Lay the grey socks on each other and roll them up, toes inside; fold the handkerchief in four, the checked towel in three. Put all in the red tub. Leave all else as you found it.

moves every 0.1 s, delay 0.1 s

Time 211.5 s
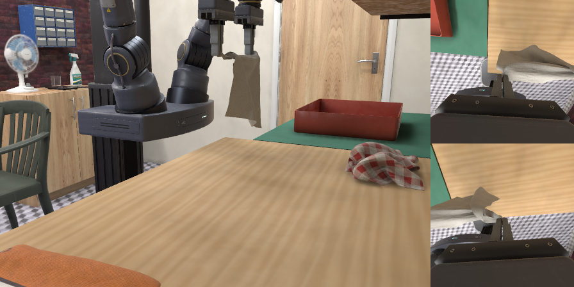C513 R500503503500600501456501410002e427425524 L524503551500600499456499410002e513428627

hold
hold
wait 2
R500500500499515500500 L501501501499500501500
R500500500499529500500 L501501501497500502500
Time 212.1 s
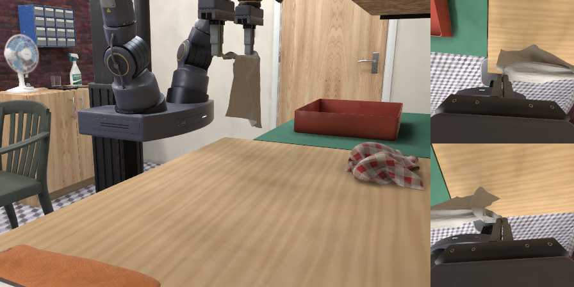C513 R500503503500600501456501410002e427425524 L524503551500600499456499410002e513428627

R501500500500536500500 L501501501496500502500
R501500501500537500500 L500500500496500501500
R501500502500537500500 L500500499496500501500
R500500501500537500500 L500500500496500502500
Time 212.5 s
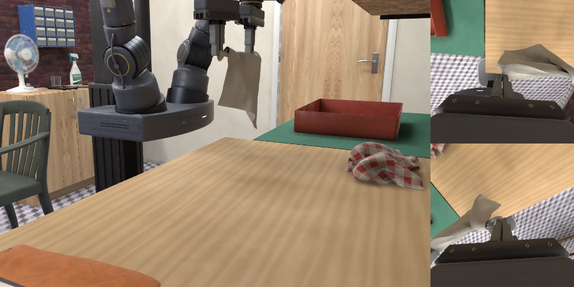C513 R501503503500600500420500440002e428425524 L524503551497600494455494411002e513428630

R500500501500537500500 L500500501496500502500
R500499501499536500500 L500500501497500501500
R499499501499536501500 L500500501498500501500
R499499500500536501500 L500500502498500501500
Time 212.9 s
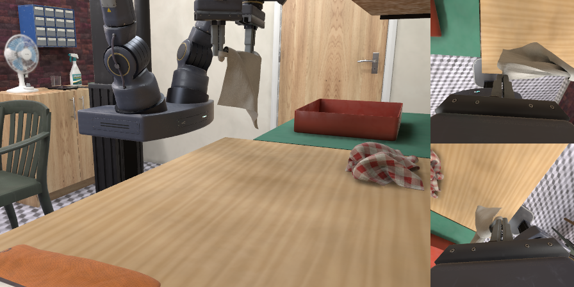C513 R501503504500600500401500488002e428425525 L524503550495599489455488411003e513428632

R499500500500537500500 L500500502498499501500
R499500499499537500500 L501500502498499501500
R498499499499537500500 L501500503
R499499498499537500500 L502500504500500500500
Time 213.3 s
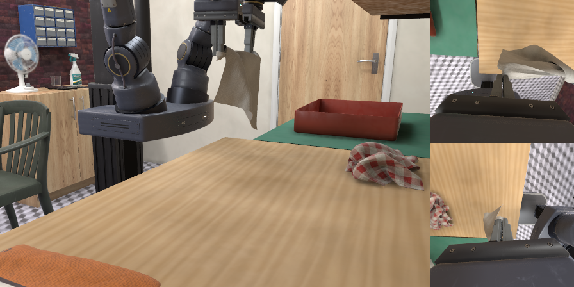C513 R501503504500600501408500538002e428425525 L524503550493599485456483412003e514428634

R498499497499537501500
R498500497498538501500
R498500497498537501500 L501500504501499500500
R497499496498538501500 L502500505
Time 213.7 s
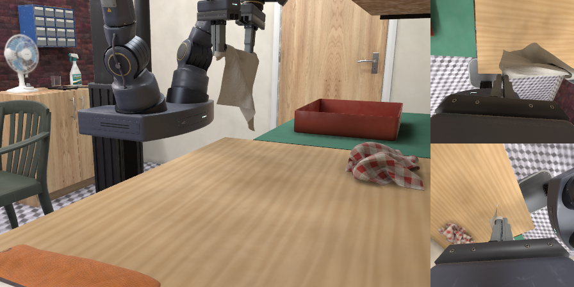C513 R501503505500600502439499579002e428425525 L524503549492598484456482412004e514428634

R497499495498537501500
R497499494498535501500 L503501507502500499490
R497500494498524501500
hold
